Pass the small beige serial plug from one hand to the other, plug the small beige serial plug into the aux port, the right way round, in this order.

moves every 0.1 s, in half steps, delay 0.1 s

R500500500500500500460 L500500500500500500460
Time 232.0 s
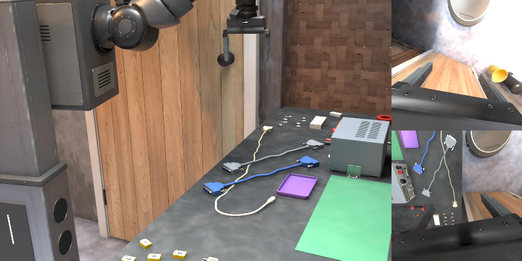C519 R536563589500600500403500526110e538476529 L436555652500600500403500525110e379466616

R501498503500494500460 L502500494499496497460
R502496505501484498460 L508498488498488495460
R507492511503466497460 L517498476493474489460
R511488517506448496460 L526496463490460481466
R515482522506430496460 L537496450484446475500
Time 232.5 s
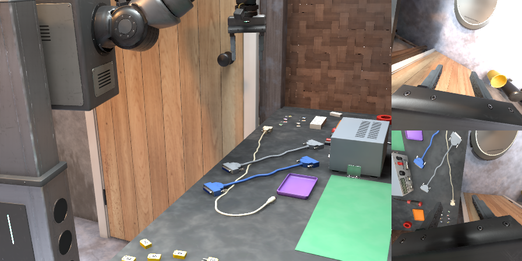C519 R537562591501600502400501504070e538475529 L440555647507600497401508509051e375466619

R516480525505418493460 L544494442478436473500
R518480528505410491468 L548494437474432472500
R518482528506408489500 L550492437470432472500
R518482526505406487500 L550492437465432473500
R519482524505406485500 L551492435460434475500
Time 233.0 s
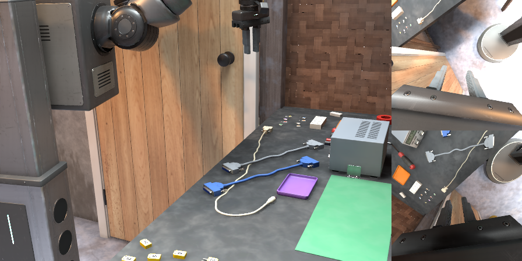C519 R542557598505599509426509434024e535472531 L452553632535593487417525450046e364473632

R517484523504406484500 L550492437458436476500
R515484522504408484500 L549492439453438477500
R515484522502408482500 L551492440448440479500
R515484522502408482500 L551494440445444480500
R514486520501408479500 L550494444443446482500e503566533
